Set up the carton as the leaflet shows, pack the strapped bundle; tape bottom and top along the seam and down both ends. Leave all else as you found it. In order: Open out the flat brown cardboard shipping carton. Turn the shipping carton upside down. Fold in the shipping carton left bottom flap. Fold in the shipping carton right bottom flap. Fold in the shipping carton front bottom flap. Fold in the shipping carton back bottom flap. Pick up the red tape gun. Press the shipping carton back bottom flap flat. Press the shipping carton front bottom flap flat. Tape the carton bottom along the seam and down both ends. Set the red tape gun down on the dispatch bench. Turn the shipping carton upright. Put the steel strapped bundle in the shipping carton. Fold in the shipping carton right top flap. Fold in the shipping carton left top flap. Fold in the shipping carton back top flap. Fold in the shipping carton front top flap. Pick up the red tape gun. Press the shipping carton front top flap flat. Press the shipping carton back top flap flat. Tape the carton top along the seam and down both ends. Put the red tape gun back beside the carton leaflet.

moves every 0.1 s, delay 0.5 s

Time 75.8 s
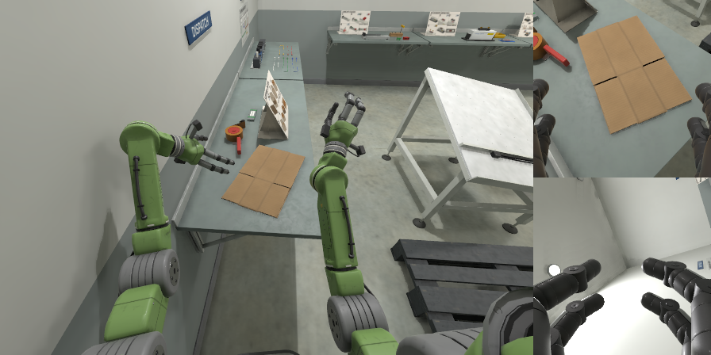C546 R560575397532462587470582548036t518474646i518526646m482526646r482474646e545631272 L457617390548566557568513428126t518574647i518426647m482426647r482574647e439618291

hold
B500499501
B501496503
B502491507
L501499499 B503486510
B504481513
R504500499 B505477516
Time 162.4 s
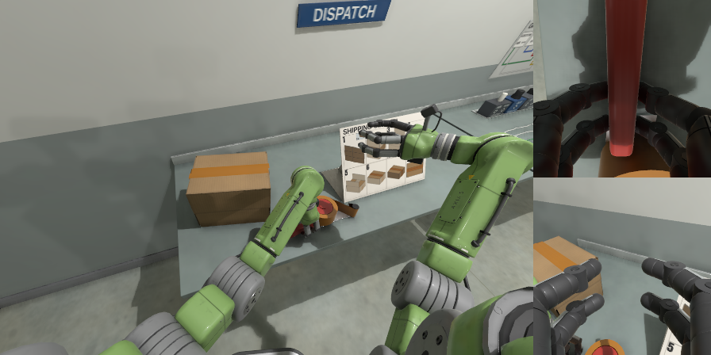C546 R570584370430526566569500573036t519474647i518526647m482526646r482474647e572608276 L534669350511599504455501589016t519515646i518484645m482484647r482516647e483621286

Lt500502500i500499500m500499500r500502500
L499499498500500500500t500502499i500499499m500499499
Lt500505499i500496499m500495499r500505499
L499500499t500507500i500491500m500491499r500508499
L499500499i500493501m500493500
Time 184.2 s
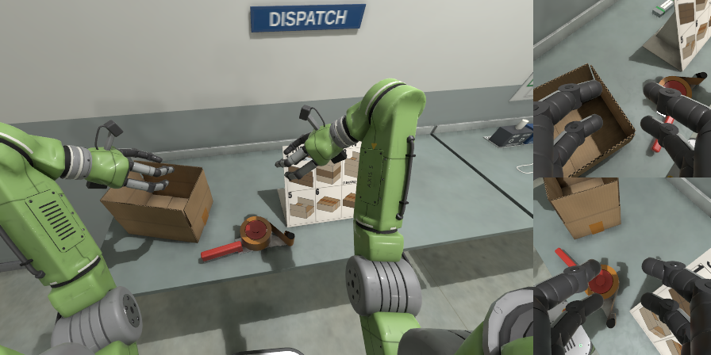C546 R515591351440574530545500589036t518474647i518526647m482526646r482473647e547601279 L435591344549567556575500433036t518526646i518474647m482474647r482527647e428608267

R500499498 B514427520
B515427520
B515427520
B515426520
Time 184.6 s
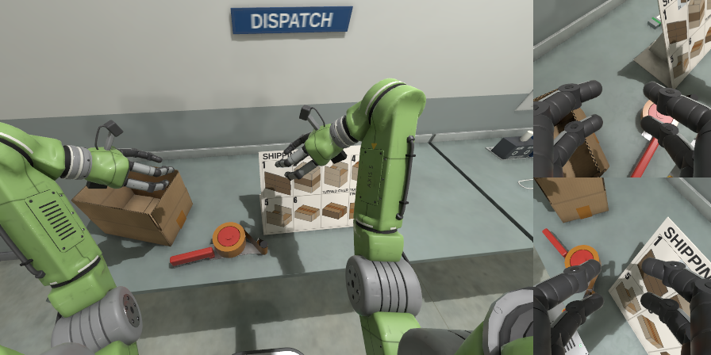C546 R515591351440574530545500589036t518474647i518526647m482526646r482473647e546601279 L435591344549567556575500433036t518526646i518474647m482474647r482527647e428608267

B514426520
B514426520
B514427520
B515428520
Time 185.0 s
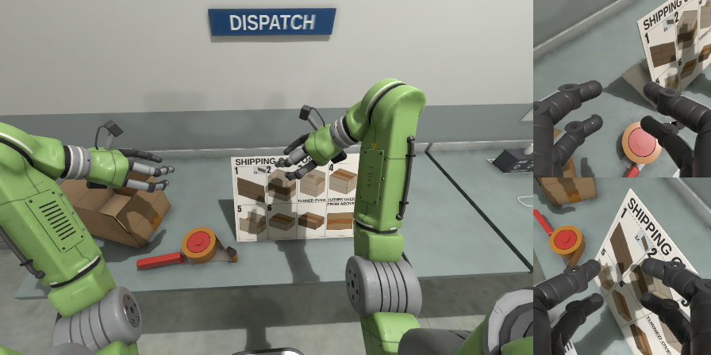C546 R514591351440574530545500589036t518474647i518526647m482526646r482473647e546601279 L435591344549567556575500433036t518526646i518474647m482474647r482527647e427608267

B515428520
B514429520
B514430519
B514431518
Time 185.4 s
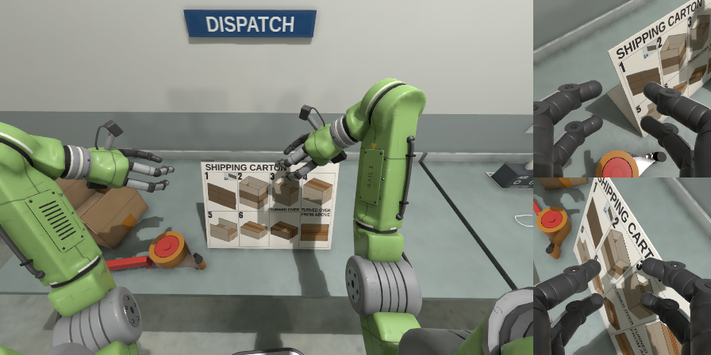C546 R515591351440574530545500589036t518474647i518526647m482526646r482473647e546601278 L435591344549567556575500433036t518526646i518474647m482474647r482527647e427608267

B513432518
B513434518
B513436518
B512437517
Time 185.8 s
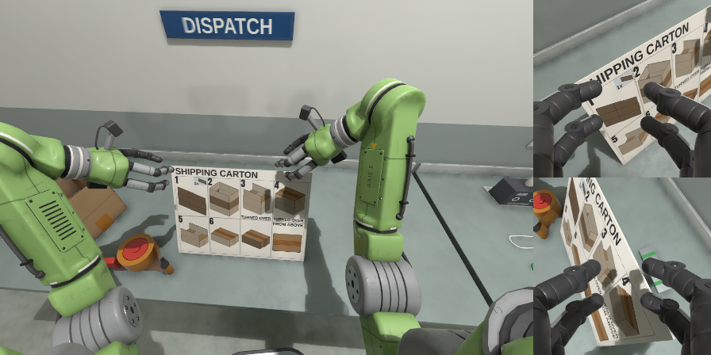C546 R514591351440574530545500589036t518474647i518526647m482526646r482473647e546601278 L435591344549567556575500433036t518526646i518474647m482474647r482527647e427608267

B511439517
B511441516
B511444515
B511446515
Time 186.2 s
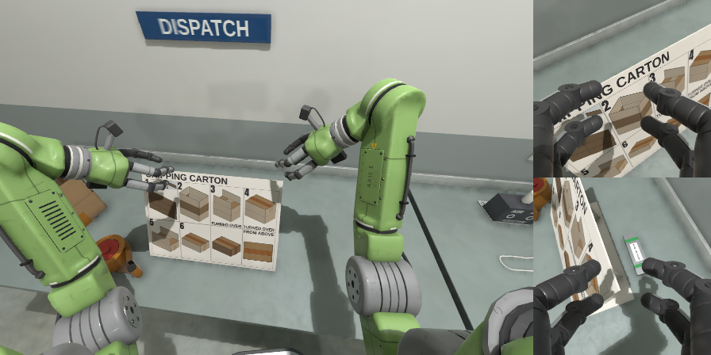C546 R514591351440574530545500589036t518474647i518526647m482526646r482473647e546601279 L435591344549567556575500433036t518526646i518474647m482474647r482527647e427608267

B510449514
B510451513
B509454512
B508456512
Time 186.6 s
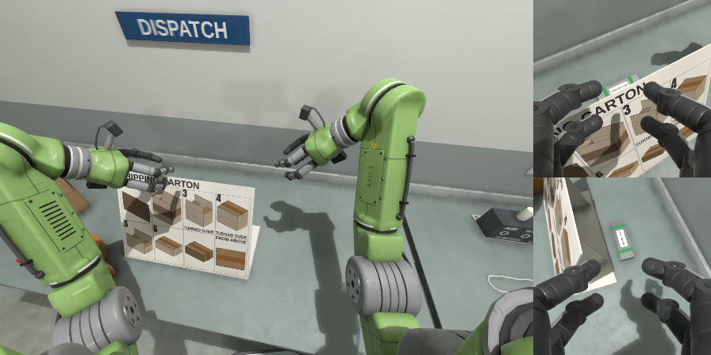C546 R514591351440574530545500589036t518474647i518526647m482526646r482473647e546601279 L435591344549567556575500433036t518526646i518474647m482474647r482527647e428608267

B507460511
B507463510
B507466510
B506469509
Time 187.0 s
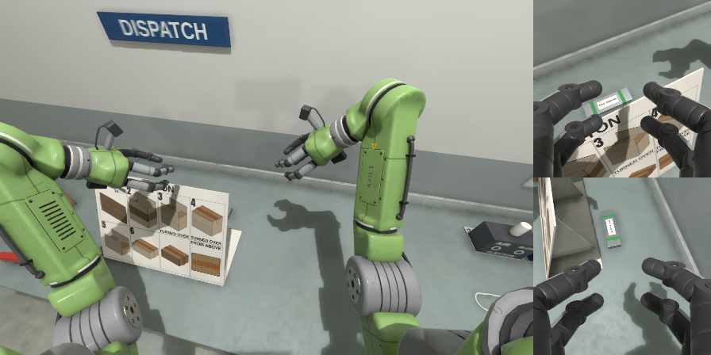C546 R514591351440574530545500589036t518474647i518526647m482526646r482473647e547601279 L435591344549567556575500433036t518526646i518474647m482474647r482527647e428608267

B505473507
B504476506
B504480506
B503483505
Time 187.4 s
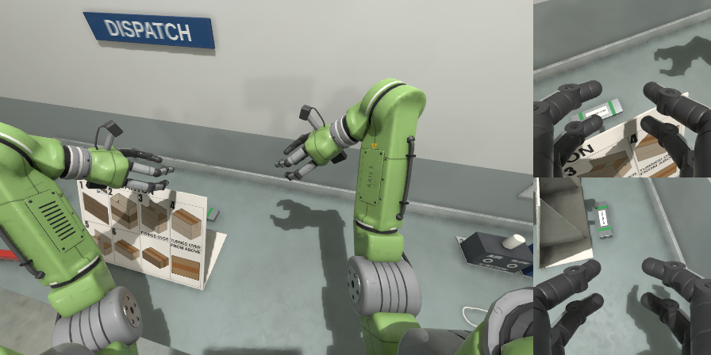C546 R514591350440574530545500589036t518474647i518526647m482526646r482473647e547601279 L435591344549567556575500434036t518526646i518474647m482474647r482527647e429608267

B503487504
B502490502
B501494501
hold
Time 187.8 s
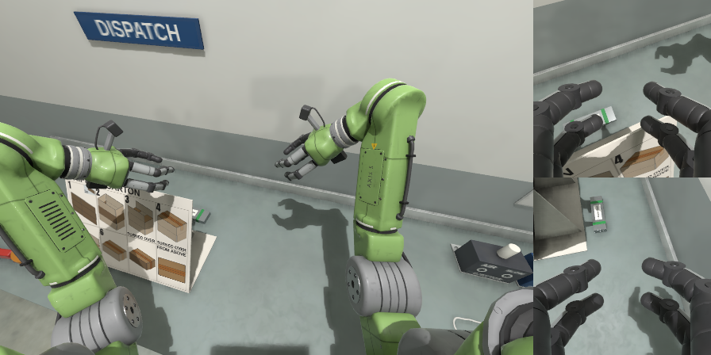C546 R514591350440574530545500589036t518474647i518526647m482526646r482473647e548601279 L435591344549567556575500433036t518526646i518474647m482474647r482527647e429608267

hold
hold
hold
hold
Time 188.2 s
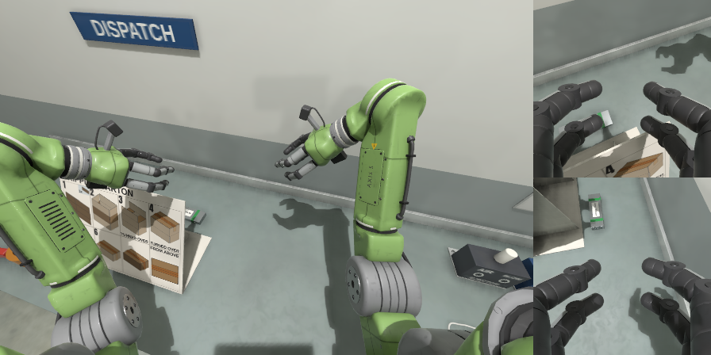C546 R514591350440574530545500589036t518474647i518526647m482526646r482473647e549601279 L435591344549567556575500434036t518526646i518474647m482474647r482527647e430608267

hold
hold
hold
hold
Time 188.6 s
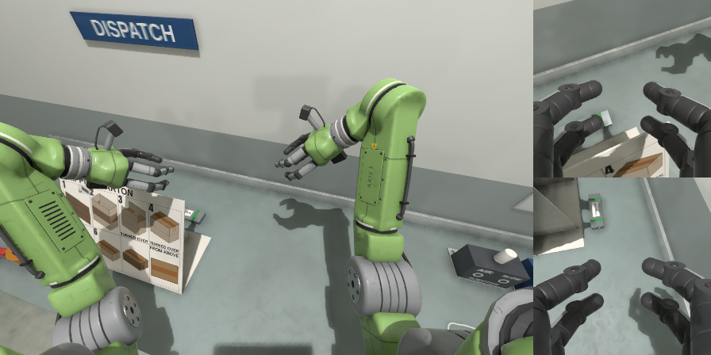C546 R515591350440574530545500589036t518474647i518526647m482526646r482473647e550601280 L435591344549567556575500433036t518526646i518474647m482474647r482527647e431608267

R486505501t500498500i500502500m500502500r500499500
R472511503501499500500t500493500i500508500m500508500r500493500
R461516505501499499500t500488500i500513500m500513500r500488500
R456518505501499499500t500484500i500517500m500517500r500483500
R453520505t500485500i500516500m500516500r500484500
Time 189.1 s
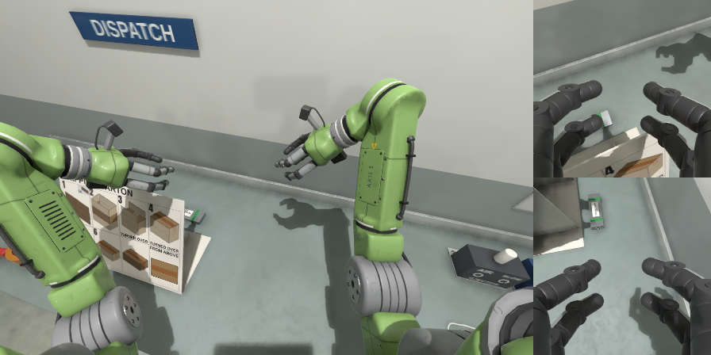C546 R514591350440574530545500589036t518474647i518526647m482526646r482473647e549601280 L435591344549567556575500433036t518526646i518474647m482474647r482527647e431608267

R454520505502499500500
R454520506502498500500
R454521506
R455523506502499500500
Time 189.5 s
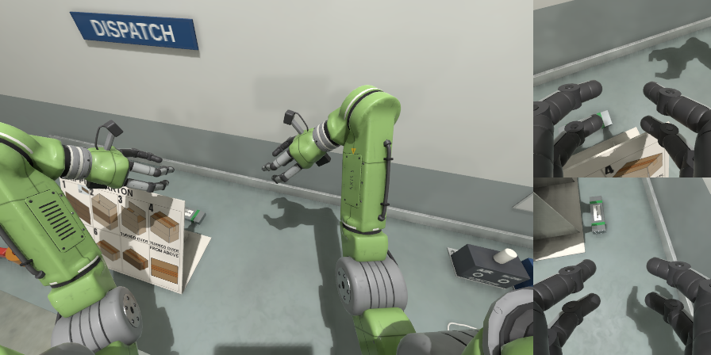C546 R504595352441575530545499590049t518467647i518532647m482532646r482468647e545606282 L435591344549567556575500434036t518526646i518474647m482474647r482527647e431608267

R456524505502499499500
R457525505502499499500
R457526506502498500500
R459528506502498500500
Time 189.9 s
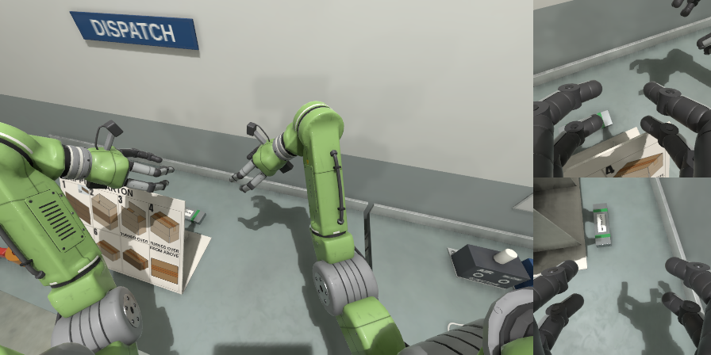C546 R485604355441575530543498590079t518453647i518547647m482547647r482453647e536612285 L435591344549567556575500434036t518526646i518474647m482474647r482527647e431608267

R460529506502499500500
R461532506502498499500
R463534506503498499500
R466536505503498500500
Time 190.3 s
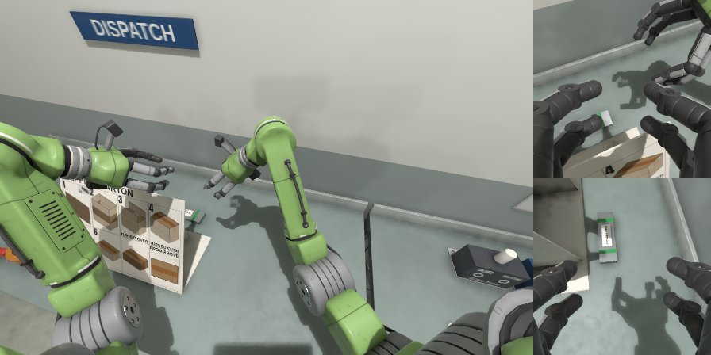C546 R465614359442576530541496591080t518452647i518548647m482548647r482452647e528616286 L435591344549567556575500434036t518526646i518474647m482474647r482527647e431608267

R470538505503498500500
R478535504502498499500
R486528503502499499500
R494516501
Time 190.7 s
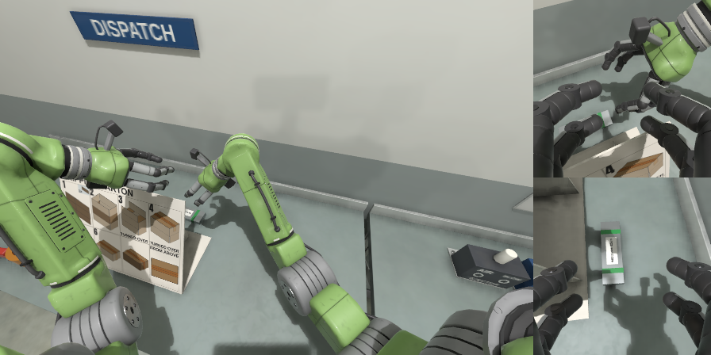C546 R448627362442576529538494592080t518452647i518548647m482548647r482452647e520619288 L435591344549567556575500434036t518526646i518474647m482474647r482527647e431608267

R500505500501500501500
hold
hold
R501499499
